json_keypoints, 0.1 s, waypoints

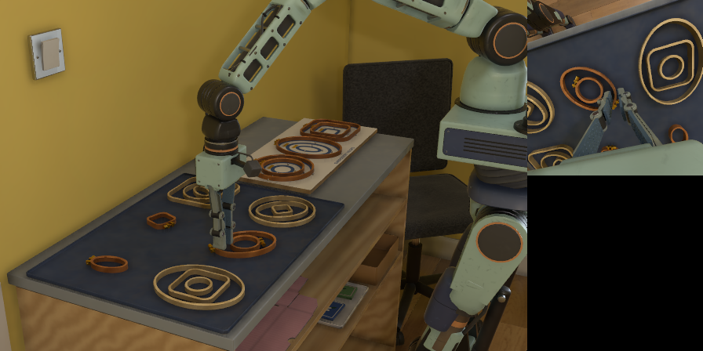R 449 422 49, 1 0 -100, 1 100 0, 15. Base. Camera -182 1519 693, 41 -83 -38, -90 -44 0
{"arm": {"points": [448.3, 421.7, 168.7, 449.0, 404.6, 48.7, 449.4, 439.6, 48.8]}, "base": [0.0, 0.0, 0.000]}

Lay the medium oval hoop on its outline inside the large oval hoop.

{"arm": {"points": [447.3, 421.5, 164.7, 448.1, 404.6, 44.7, 448.4, 439.6, 44.8]}, "base": [0.0, -0.4, 0.000]}
